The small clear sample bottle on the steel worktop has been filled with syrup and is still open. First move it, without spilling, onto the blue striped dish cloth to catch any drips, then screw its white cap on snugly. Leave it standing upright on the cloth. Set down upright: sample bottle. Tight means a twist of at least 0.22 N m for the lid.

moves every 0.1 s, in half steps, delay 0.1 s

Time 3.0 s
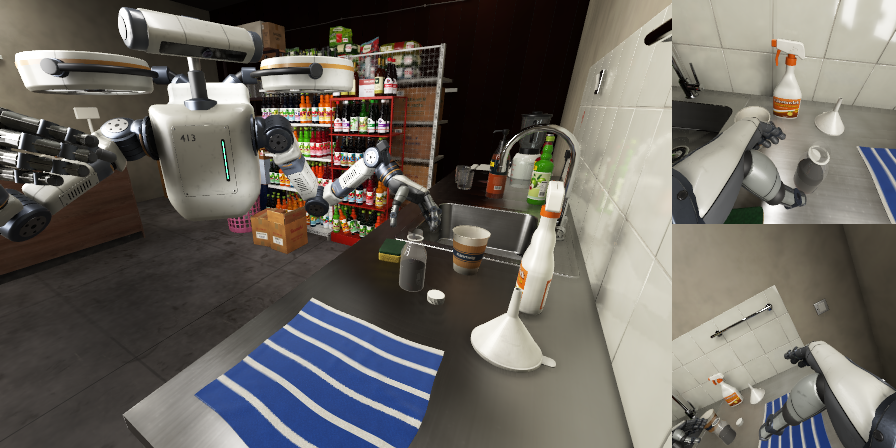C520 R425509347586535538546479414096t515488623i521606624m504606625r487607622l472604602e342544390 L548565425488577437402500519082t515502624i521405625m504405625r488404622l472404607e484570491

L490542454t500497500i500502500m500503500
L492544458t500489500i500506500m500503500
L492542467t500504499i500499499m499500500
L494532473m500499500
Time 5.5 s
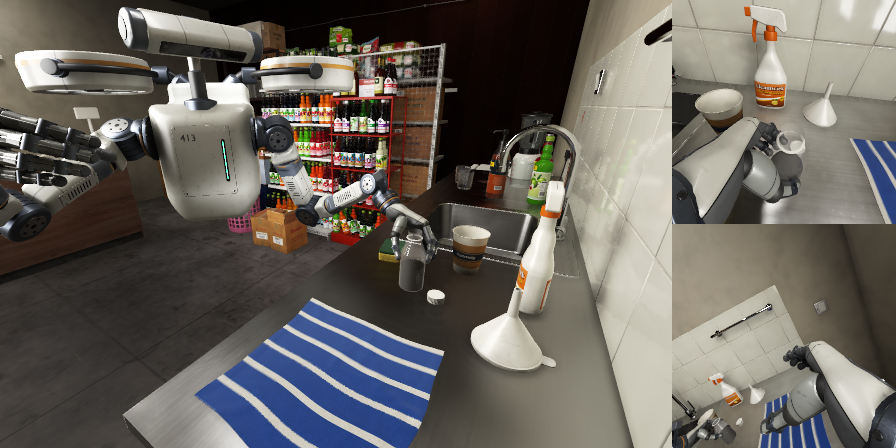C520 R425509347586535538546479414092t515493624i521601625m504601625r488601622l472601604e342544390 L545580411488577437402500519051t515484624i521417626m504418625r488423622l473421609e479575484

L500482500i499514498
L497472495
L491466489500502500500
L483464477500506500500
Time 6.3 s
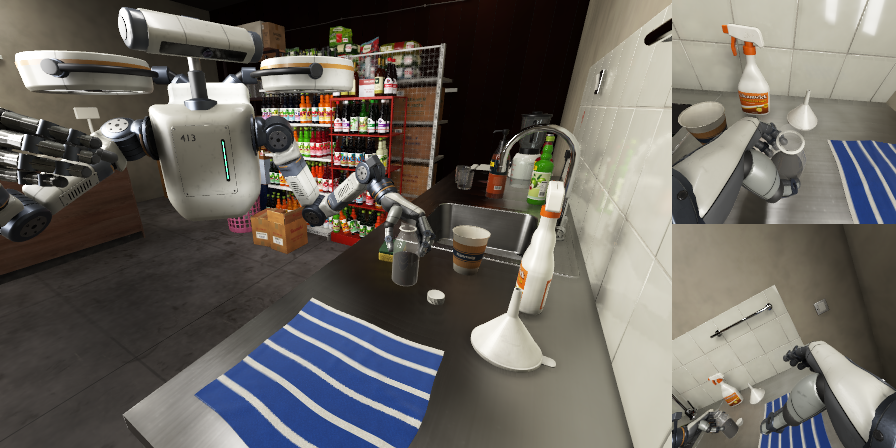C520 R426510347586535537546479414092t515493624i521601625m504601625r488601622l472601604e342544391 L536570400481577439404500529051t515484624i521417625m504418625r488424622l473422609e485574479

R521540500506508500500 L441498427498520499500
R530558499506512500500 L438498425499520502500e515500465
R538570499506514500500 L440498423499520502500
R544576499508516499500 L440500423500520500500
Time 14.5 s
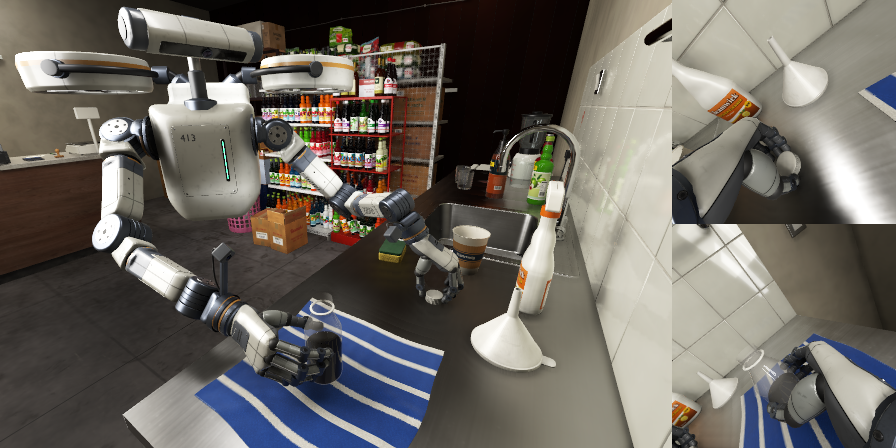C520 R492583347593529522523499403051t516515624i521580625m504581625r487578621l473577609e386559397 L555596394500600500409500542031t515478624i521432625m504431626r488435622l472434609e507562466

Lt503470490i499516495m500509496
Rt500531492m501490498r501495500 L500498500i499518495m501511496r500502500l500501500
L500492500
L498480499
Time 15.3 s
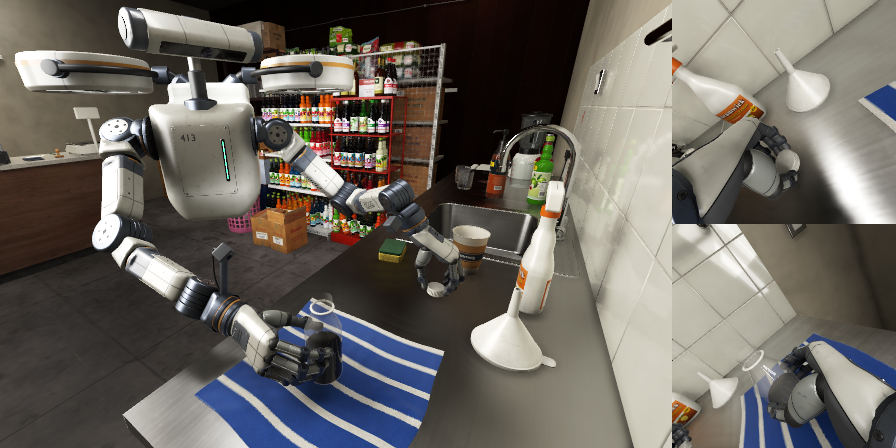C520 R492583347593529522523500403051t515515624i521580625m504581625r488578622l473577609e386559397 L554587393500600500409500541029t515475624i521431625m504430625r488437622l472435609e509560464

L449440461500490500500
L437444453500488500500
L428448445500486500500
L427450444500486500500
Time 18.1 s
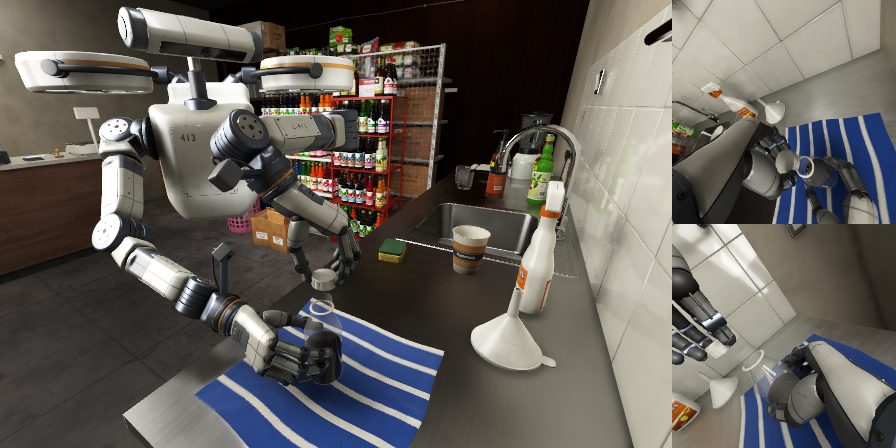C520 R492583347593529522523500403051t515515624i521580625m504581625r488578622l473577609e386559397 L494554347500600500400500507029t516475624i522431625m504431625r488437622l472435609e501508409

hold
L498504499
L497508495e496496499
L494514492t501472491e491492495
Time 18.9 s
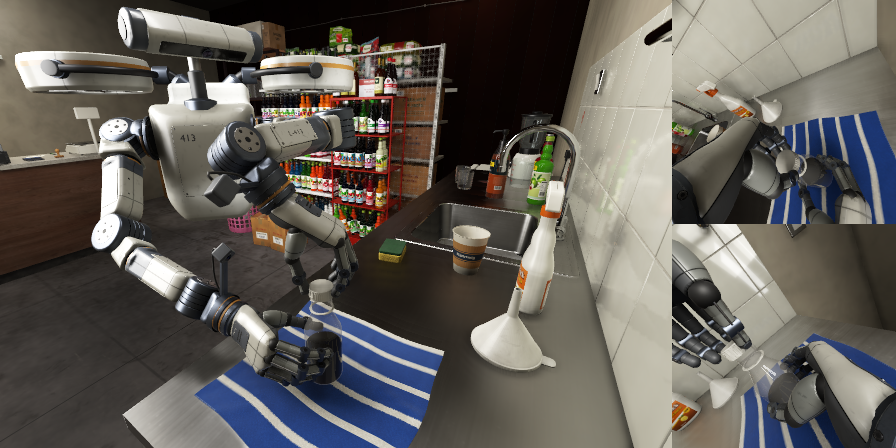C520 R492583347593529522523500403051t515515624i521580625m504581625r488578622l473577609e386559397 L492558345500600500400500507028t517475624i522431625m503431625r488437622l472435609e499507407

Rt499531492m500490498r501494499 L500516500
L500512500
L500508500
L500504500
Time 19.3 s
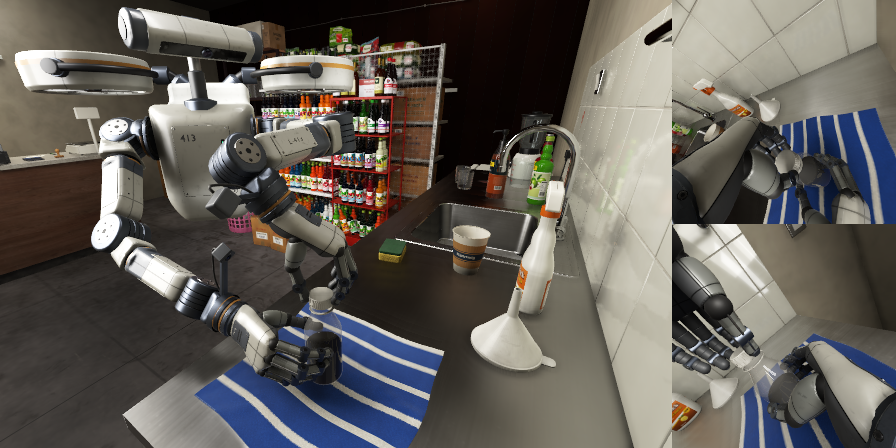C520 R492583347593529522523500403051t515515624i521580625m504581625r488578622l473577609e386559397 L492561345500600500400500507028t517475624i522431625m503431625r488437622l472435609e499509407

hold
hold
L499502502502542501500
L497504500502586501500t500472490m502510496
L497504503500602503500e571494565
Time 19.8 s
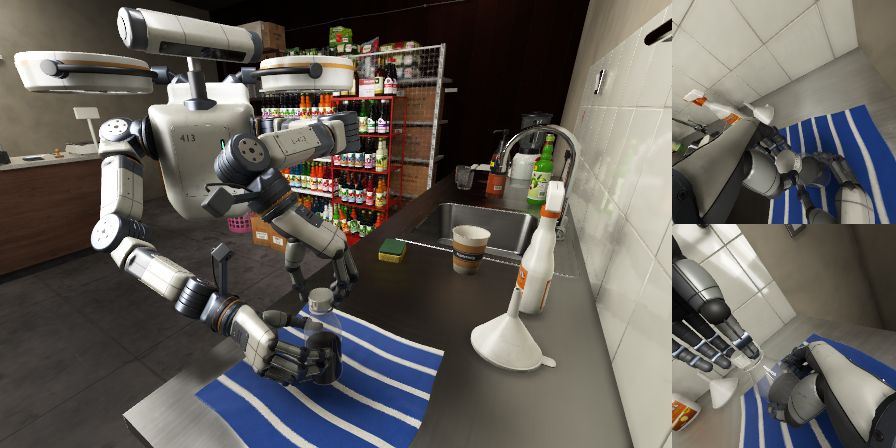C520 R492583347593529522523500403051t515515624i521580625m504581625r488578622l473577609e386558396 L492561345501600500407500537028t517475624i522431625m504432625r488437622l472435609e505509412

L497504503500604503500
L497504503503604503500
L497506503502604501500
L497504503500596503500e536502556
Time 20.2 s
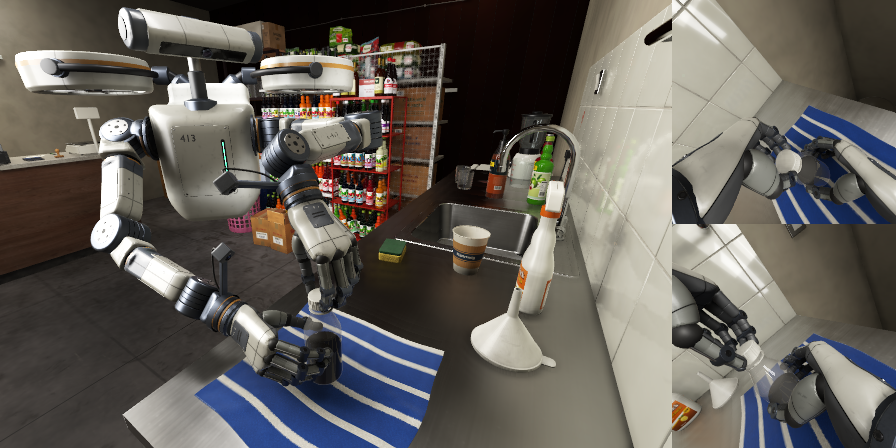C520 R492583347593529522523500403051t515515624i521580625m504581625r488578622l473577609e386559396 L492561345501600500459500591029t515475624i522432625m505431625r488437622l472435609e517510426

L499504504502588501500
L500504503502582501500
L502504501502576501500
Rt501531492i500484498 L503504503502576501500
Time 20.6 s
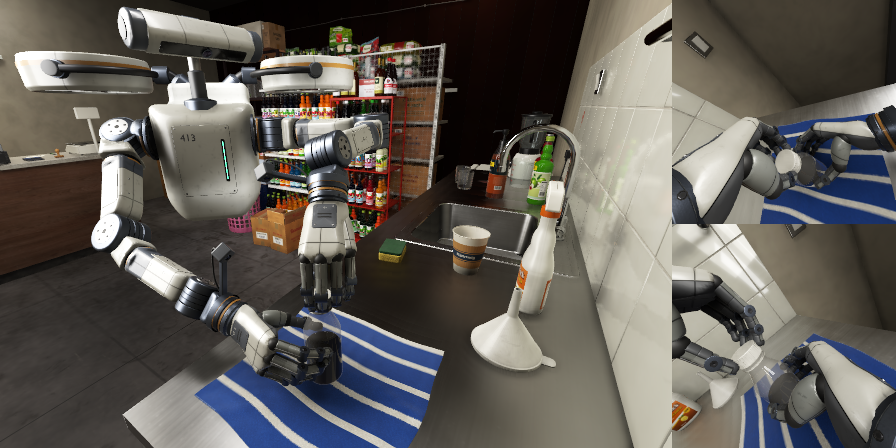C520 R492583347593529522523500403051t514515624i521580625m504581625r488578622l473577609e386559397 L492561346501600500519500598029t515475624i522432625m505431625r488437622l472435609e521511432

L502504501502576501500t503472491m500511497
L500504500502576501500
L500504500502576501500e475534459
L502504501503582500500
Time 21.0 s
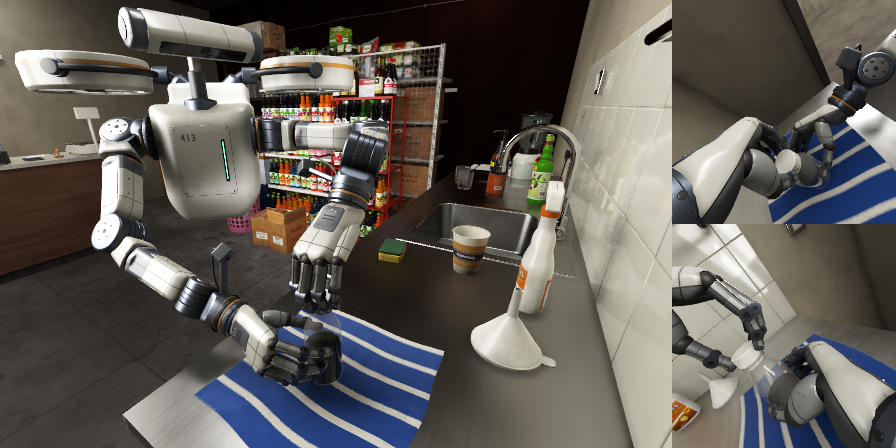C520 R492583347593529522523500403051t515515624i521580625m504581625r488578622l473577609e386559397 L492561346500600499563500578029t515475624i522432625m504431625r488437622l472435609e519514430

L502504501503586500500
L500504500502564501500
L500502500502530501500
L502502501501508498500
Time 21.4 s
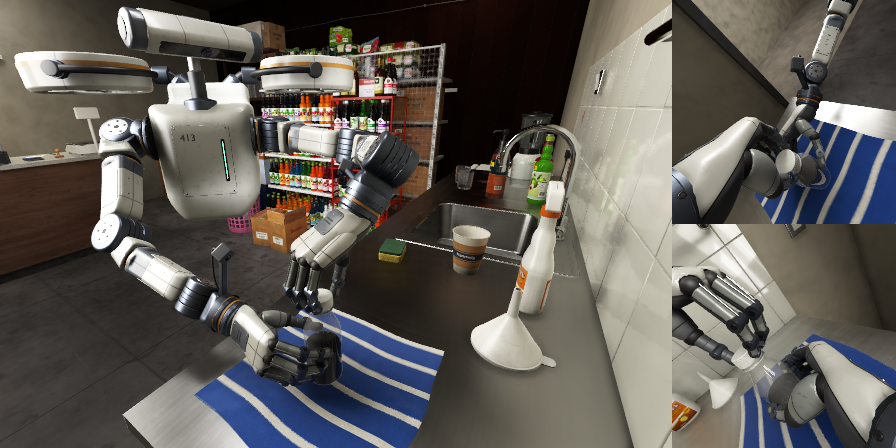C520 R492583347593529522523500403051t515515624i521580625m504581625r488578622l473577609e386559397 L492561346499600499593501536029t516475624i522432625m504431625r488437622l472435609e510518417

hold
Lt502472491i498517495m501510497
Lt501486497i499508498m500505499
Rt502531492r500494499 Lt500501500i501500500m500499500
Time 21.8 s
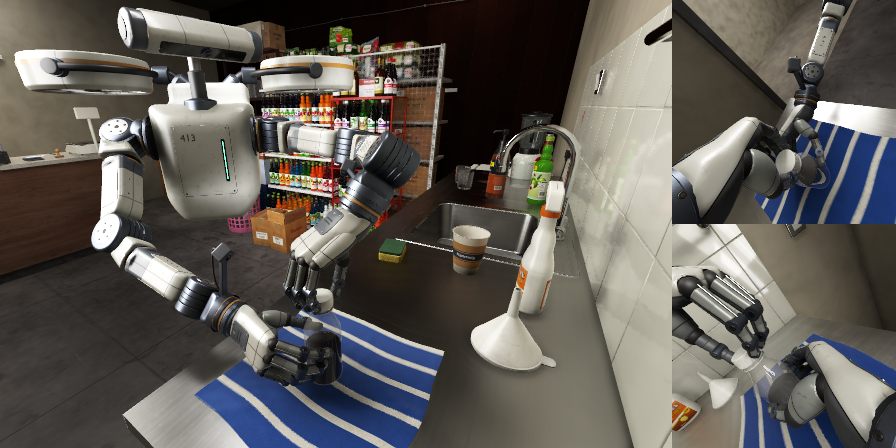C520 R492583347593529522523500403051t515515624i521580625m504581625r488578622l473577609e386559397 L492561346500600499593500536029t516476624i521432625m504431625r488437622l472435609e510517416

Lt500502500i501498500m500498500r500497500l500497500
Lt500503500i500496500m500495500r500495500l500495500
L499502502500476500500t500507500i500491500m500491500r500489500l500487500
L497502500500442500500t500507500i499493500m500493500r500488500
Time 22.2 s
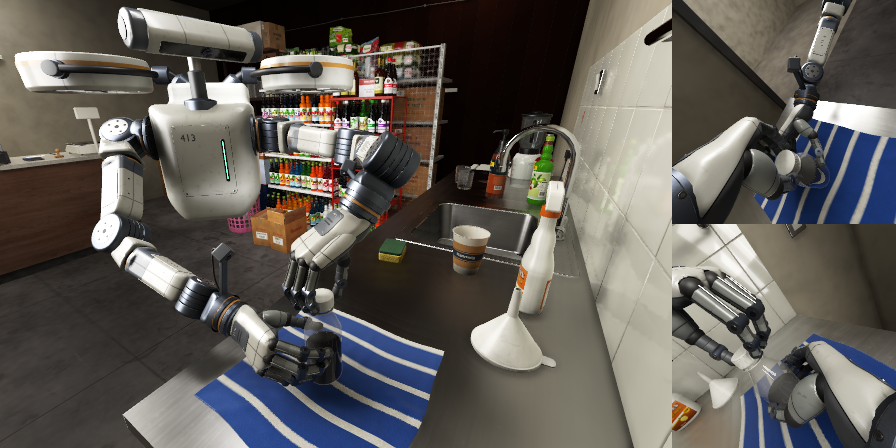C520 R492583347593529522523500403051t515515624i521580625m504581625r488578622l473577609e386559397 L492562346500600500591500542039t516481624i522426625m504426625r488431622l472428609e511518418

L500500500500422500500t499504500i499497500m500497500
L500500500500418500500t499500500
L497500500499416502500m500501500
L497498500499418502500
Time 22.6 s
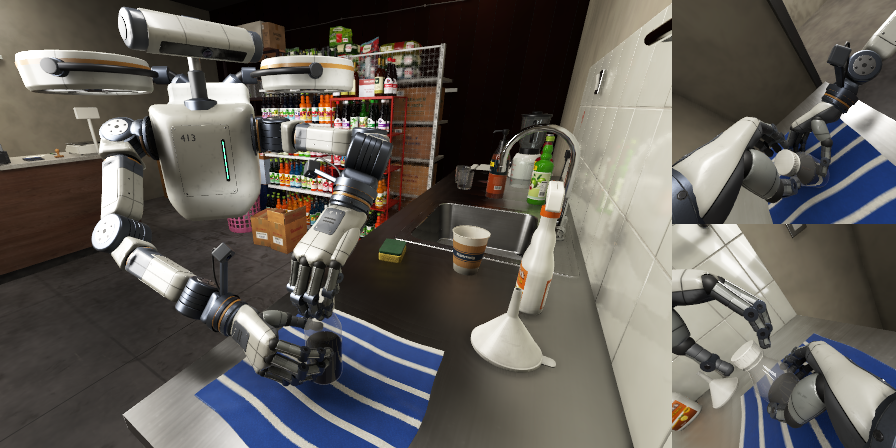C520 R492583347593529522523500403051t515515624i521580625m504581625r488578622l473577609e386559397 L492562346501600500551499586046t515484624i521423625m504423625r488423622l472421609e520517430

L497498500499420502500
L498500499500420500500
L498500499500416500500
L500498497500410500500
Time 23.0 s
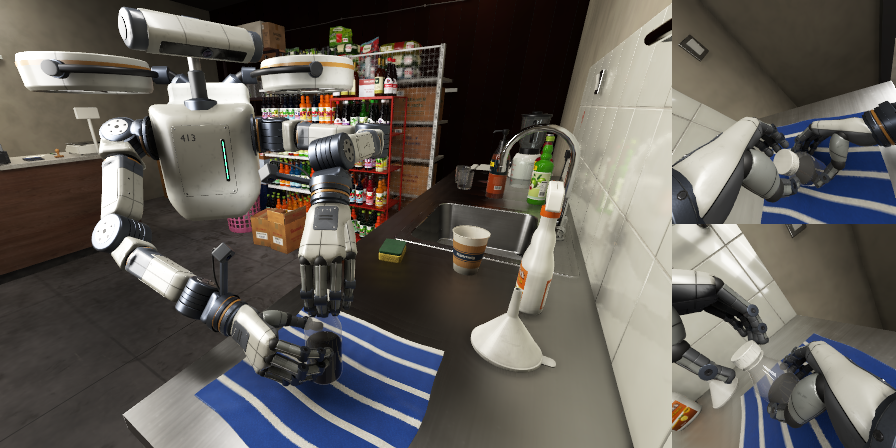C520 R492583347593529522523500403051t515515624i521580625m504581625r488578622l473577609e386559397 L492562346500600500493500600045t515484624i521423625m504423625r488422622l472421609e520515431

L501498496500404500500
L501498496500400500500
L503498497498396499500e450494432
L503498497498396499500
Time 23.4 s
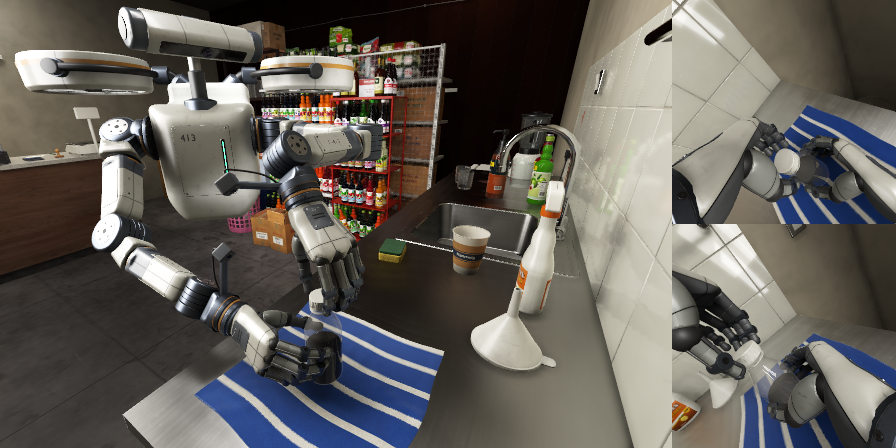C520 R492583347593529522523500403051t515515624i521580625m504581625r488578622l473577609e386559397 L492562345500600500428500570045t515484624i521423625m504423625r488422622l472421609e513514420

L503498497498394499500
L503500500500398500500
L502502501501432498500
R500500500 L499500502501472498500
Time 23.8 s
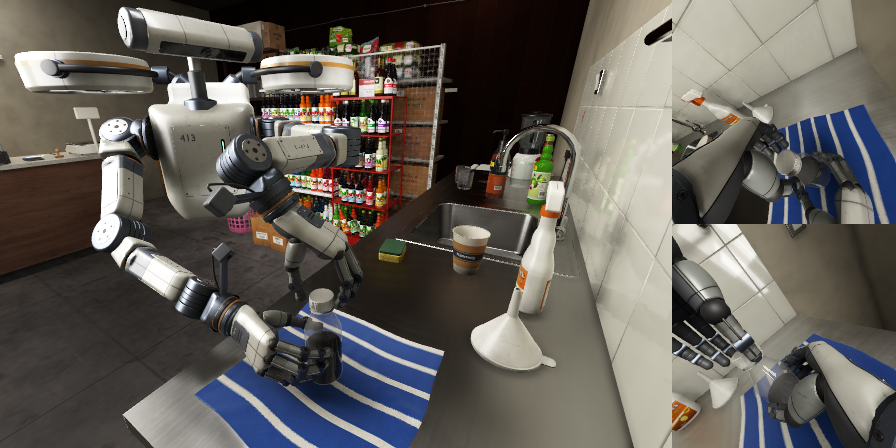C520 R492583347593529522523500403051t515515624i521580625m504581625r488578622l473577609e386559397 L493562345500600500400500509045t515484624i521423625m504423625r488422622l472421609e500516408

hold
hold
Lt500496500i500503500m500503500r500504500l500504500
Lt500495500i500505500m500505500r500505500l500506500
Lt500495500r500505500
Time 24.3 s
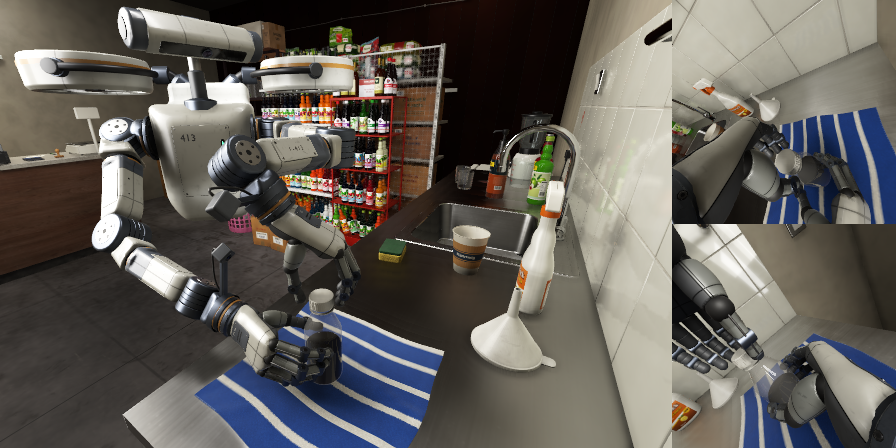C520 R492583347593529522523500403051t515515624i521580625m504581625r488578622l473577609e386559397 L492561345500600500400500507039t515481625i521426625m504426625r488426622l472425609e499516407

Lt500495500i500505500m500505500r500505500l501506500
Lt500496500i500505500m500505500r500505500l501506500
Lt500495500i501500500m500505500r500505500l500505500
Lt500496499i500502500m500501500r500505500
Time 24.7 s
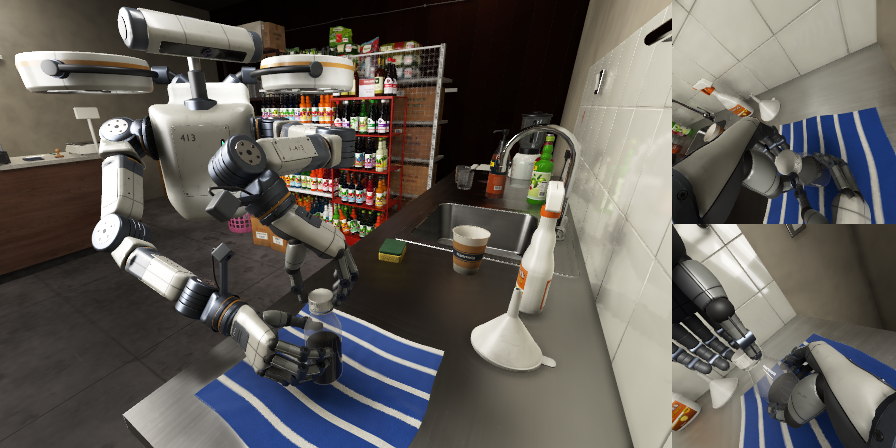C520 R492583347593529522523500403051t515515624i521580625m504581625r488578622l473577609e386559397 L493561345500600500400500507032t515478625i521429626m504431625r488432622l473432609e499516407

Lt502480494i500510497m500504498
Lt503470489i499517495m500508497
Lt503472490
L500500500500502500500t502472491i499518495m501510497r500501500l500501500
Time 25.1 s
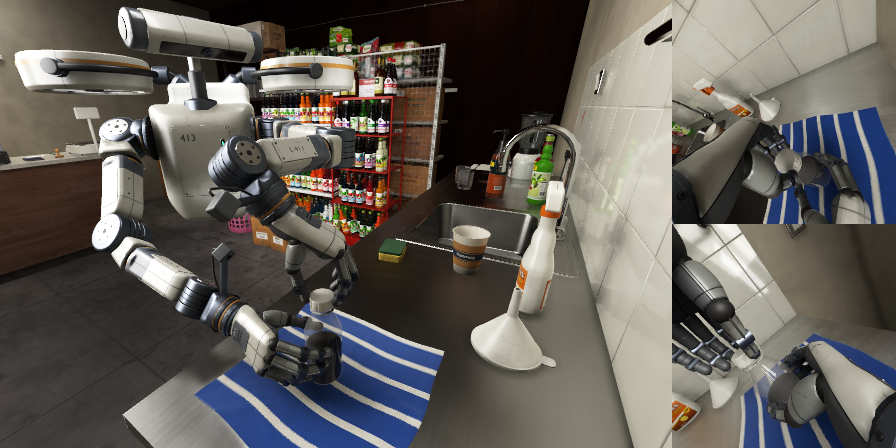C520 R492583347593529522523500403051t515515624i521580625m504581625r488578622l473577609e386559397 L493562345500600500400500507029t515474624i521429625m503430625r488435622l472433609e499516407

L500500500499532502500i499519495e527490518
L500500500500572503500t502471490
L500502503502594501500t503470489i499520495m501511497
L497502503502598501500i499520494m501511496
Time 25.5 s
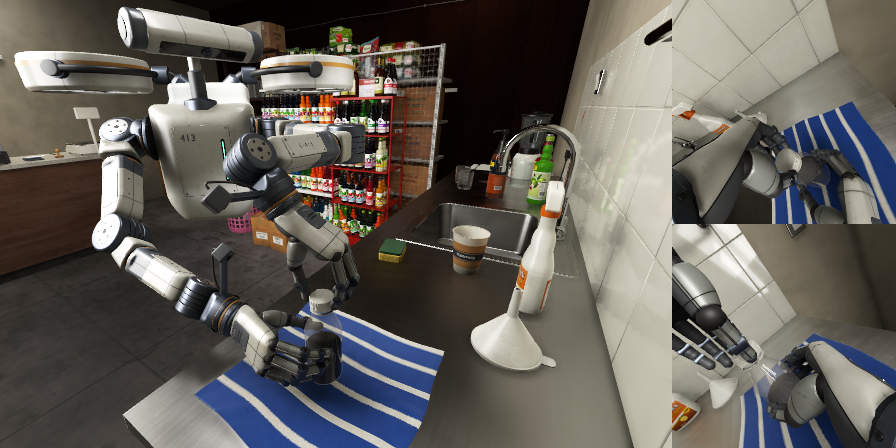C520 R492583347593529522523500403051t516515624i521580625m504581625r488578621l473577609e386559397 L493562345500600500413500549029t516474624i521429625m504430625r488436622l472434609e508514415

L497502503502598501500t503469488e557498566
L499504502500598503500t503465486i499523493m501512496
L499504502500596503500t503462483i499524492m501513495
L499502502502596501500e527500545
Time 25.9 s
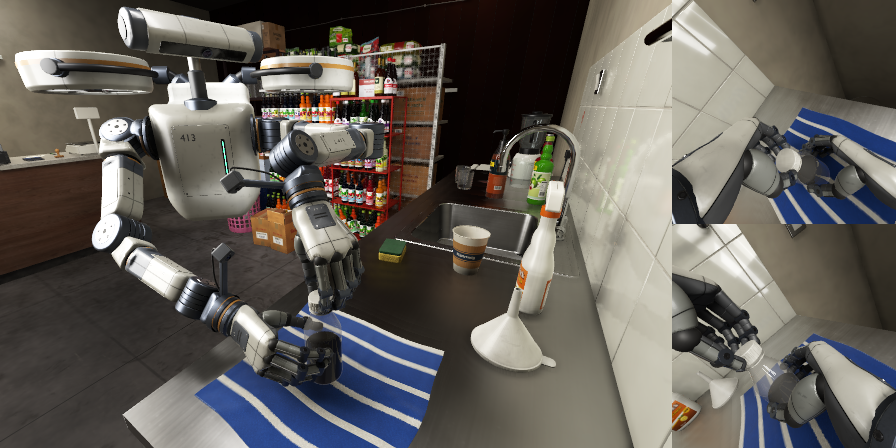C520 R492583347593529522523500403051t516515624i521580625m504581625r488578621l473577609e386559397 L492562346500600500468500595028t516473624i522430625m504430625r488436622l472434609e519515428

L499502502502590501500
L500502500500582503500t504463484
L503502500500580500500
L501504498500580500500
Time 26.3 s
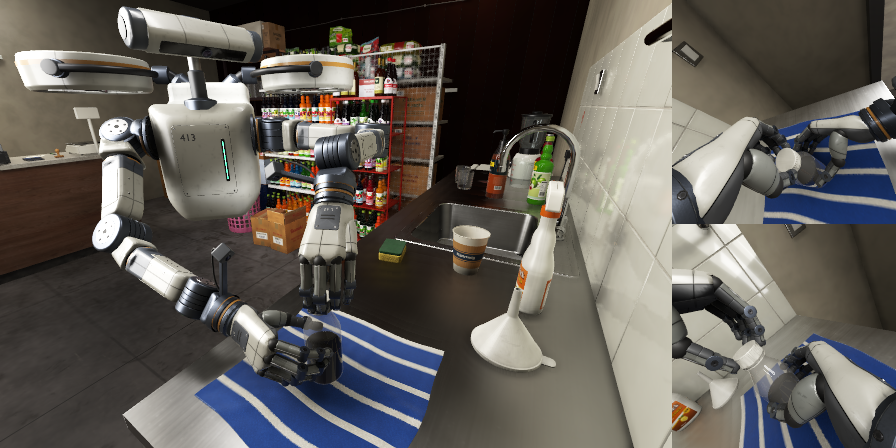C520 R492583347593529522523500403051t516515624i521580625m504581625r488578621l473577609e386559397 L493562346500600500530500595028t518473624i522429625m504431625r488436622l472434609e521516432

L500502500500580500500e484510470
L499502502500586500500t498463483m501511496
Rt500532492m500491499 L499502502501594498500
L497502500500572500500t493464484i499526491
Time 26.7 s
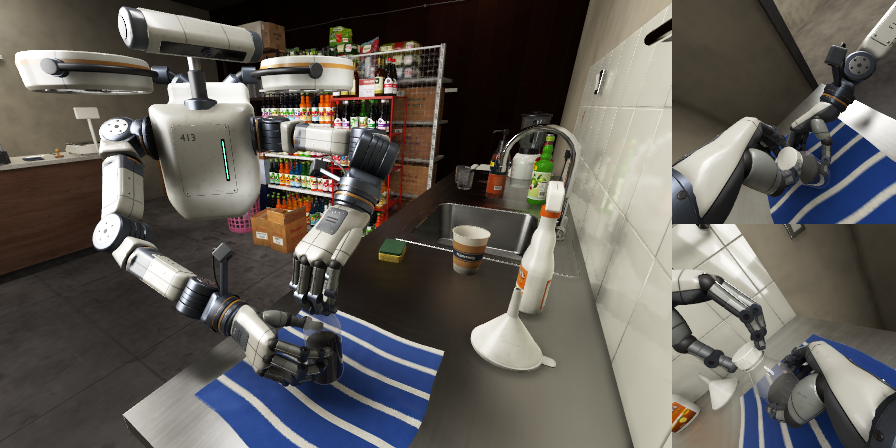C520 R492583347593529521522499403051t516514624i521579625m504580625r488577621l473577609e387559397 L493562345500600500580500561027t524472624i520428625m503432624r488436622l472434609e515518423

L496502502500536500500t491465484i500527491
Lt488465484
L500502503501506498500t486465484
hold
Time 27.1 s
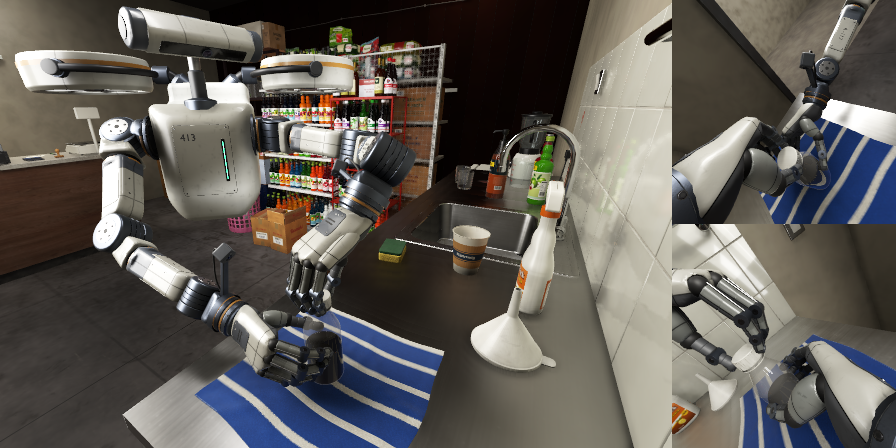C520 R492583347593529521522499402051t516513625i521578625m504579625r488576621l473577609e387559397 L493562345500600499587501549026t526472623i520428625m503433624r488436622l472434609e512518420

Lt485465484
Rt499532492i499487498m501494499 Lt486466485i500526492
Rt499516498i500494500m500497500r500498500 Lt494483495i501513497m501505498
Rt500499500i500501500m499500500r500501500e495496493 Lt501500500i501500500m500499500
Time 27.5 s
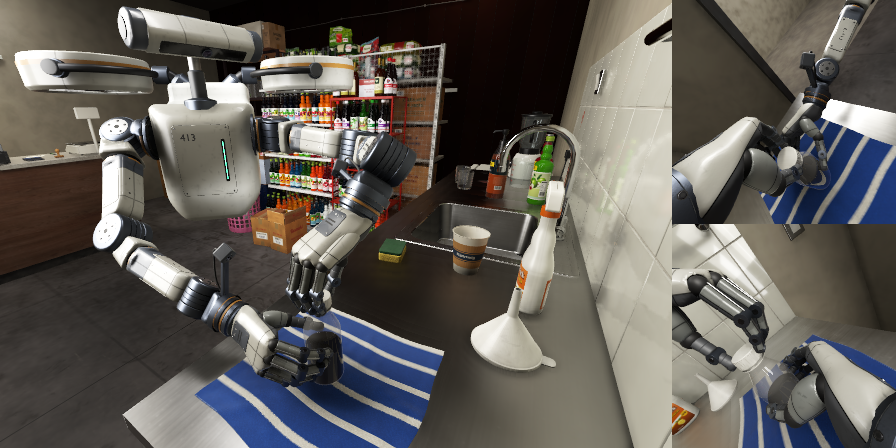C520 R492583347593529520522499402051t516513625i521578625m504579625r488576621l473577609e387559397 L493562345500600499587500549026t526472623i519428625m503433624r488436622l472434609e512518419

Rt500498500i500502500m500502500r500503500l500503500 Lt500502500i501498500m500498500r500497500l500497500
Rt500497500i500504500m500504500r500504500l500505500 Lt498504500i500496500m500495500r500495500l500495500
Rt500490499i500511500m500512500r500511501l500513500 L500498500t494514500i500489499m500488500r500485500l500485500
Rt499479498i500524499m500523500r500521500l500518497 L500492500t490526500i501481500m501478500r500478500l499478500
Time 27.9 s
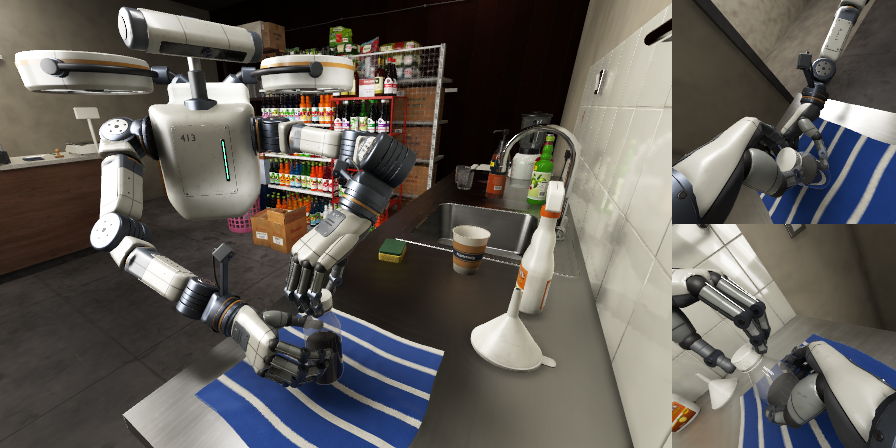C520 R492583347593529522523500403063t516507625i521585625m504585625r488582621l472585610e386558396 L493562346500600500588500547039t526478624i520422625m503426624r488429622l472426609e512518419

Rt499484499i500517500m500516500r500516500 L500480500t491519501i501488500m501484501l500482499
R498498499t499493500i500507500m500507500r500511500l500509496 L500468503t494509500i501496500r500489500
R494496498 L498456511494500498500m500499500e518480519
R486494495 L495444524487500497500t498499500e535476542
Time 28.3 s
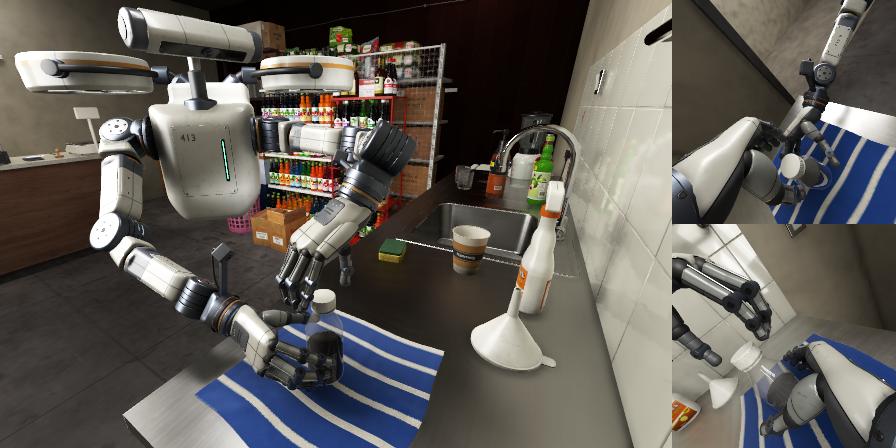C520 R492583347593529522523500403094t515492624i521601626m504601625r487601622l472600605e386558396 L492555346501600498588500547071t516496624i521410625m504410625r488410622l472409609e514516421

R473492495e466486478 L490440542480500496500
R464488492t500501500e453484475 L485442556473500495500
R453484490e447494485 L483446562468500494500
R445478489e444504497 L481454561471500493500
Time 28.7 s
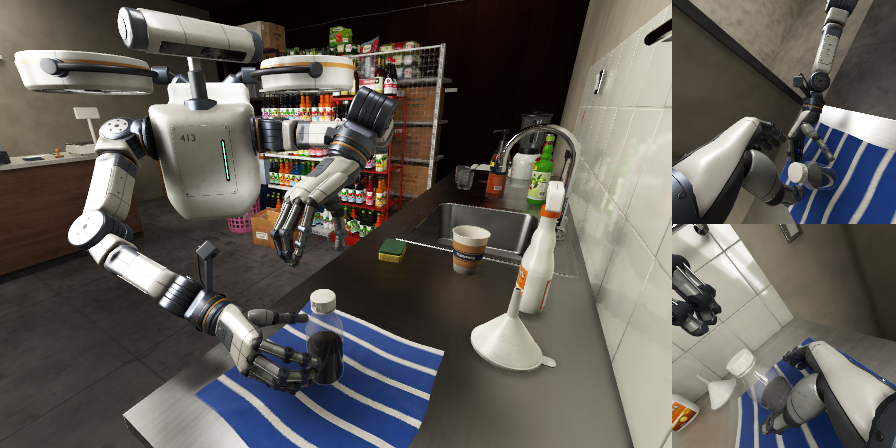C520 R484580345593529522523500403092t515493624i521601626m504601625r487601622l472601604e377556392 L490543357506598479588505547070t515496624i521411625m504411625r488410622l472409609e523513438

R437474487 L483464549478502494500
R431470485 L488476532486502498500
R432470486 L494488516493500499500
R438470489
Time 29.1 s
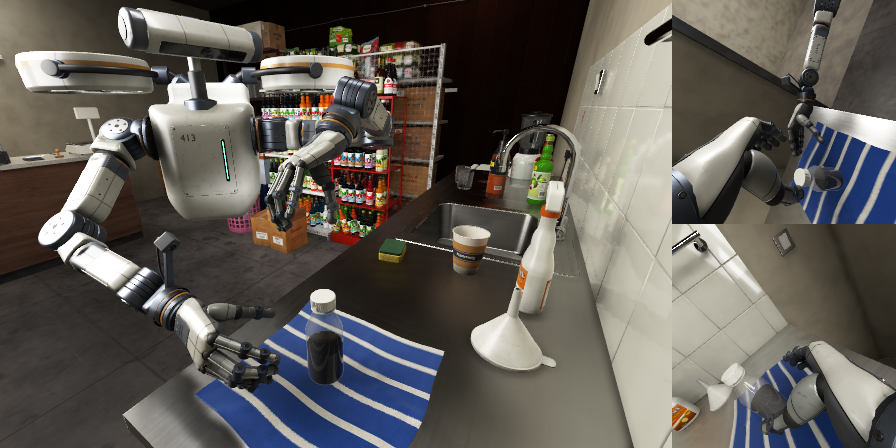C520 R470575342593530522523500403092t515494624i521601626m504601625r487601622l472601604e363555391 L488537364509594467588508546070t515496624i521411625m504411625r488410622l472409609e526512448

R451476489
R467482492
R483490498
hold
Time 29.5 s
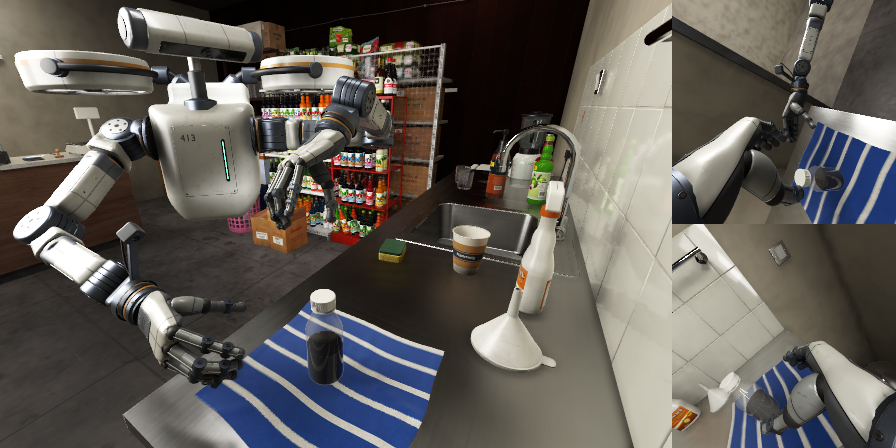C520 R462571340593530522523500403092t515494624i521601626m504601625r487601622l472601604e356552391 L488537364509594467588507546070t515496624i521411625m504411625r488410622l472409609e526512448

R500500500
hold
hold
hold
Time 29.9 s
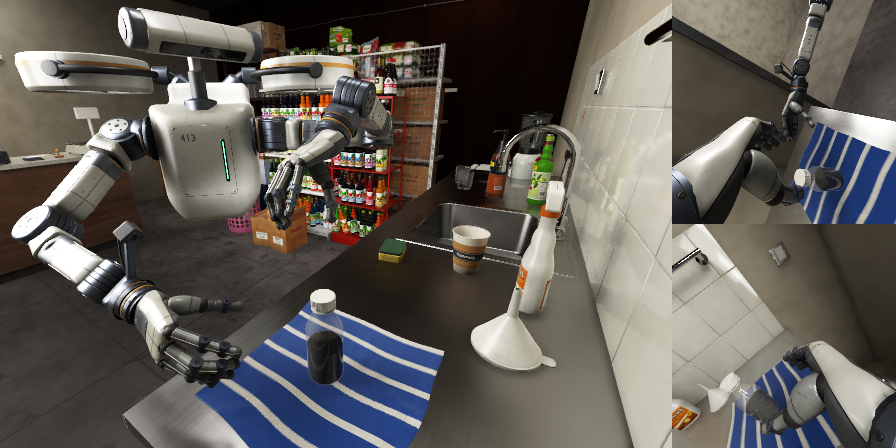C520 R462571340593529522523500403092t515494624i521601626m504601625r487601622l472601604e356552391 L487537364509594467588507546070t515496624i521411625m504411625r488410622l472409609e526512448

hold
hold
hold
hold
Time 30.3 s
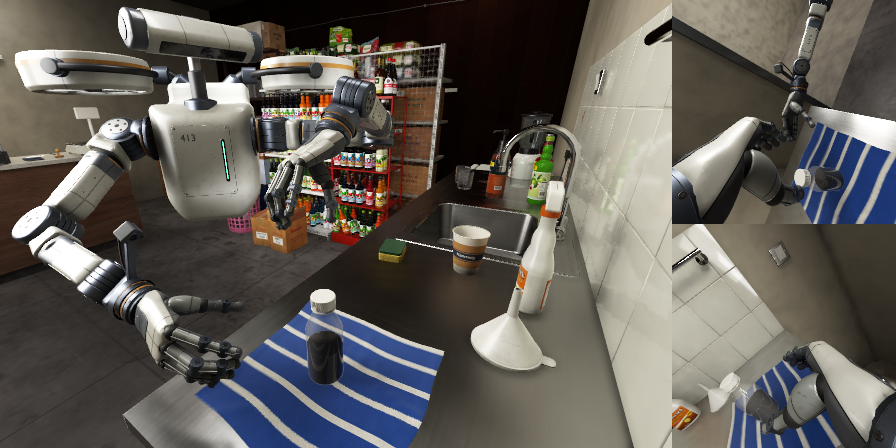C520 R462571340593529522523500403092t515494624i521601626m504601625r487601622l472601604e356552391 L487537364509594467588507546070t515496624i521411625m504411625r488410622l472409609e526512448

hold
hold
hold
hold
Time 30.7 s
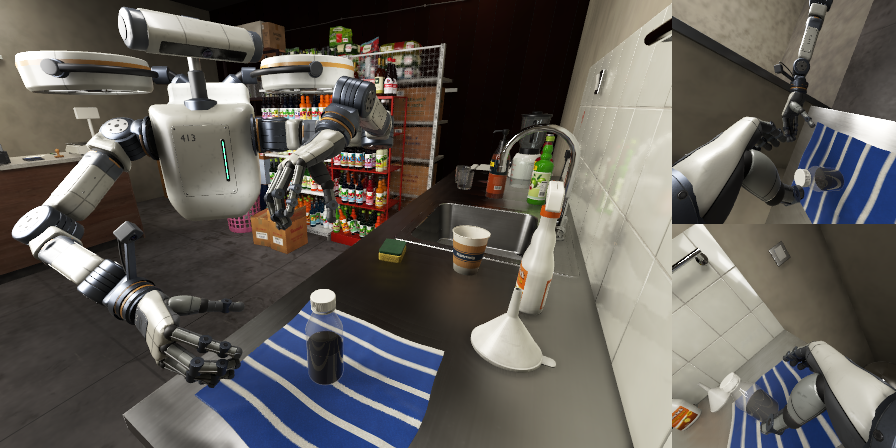C520 R462571340593529522523500403092t515494624i521601626m504601625r487601622l472601604e356552391 L487537364509594467588507546070t515496624i521411625m504411625r488410622l472409609e526512448

done
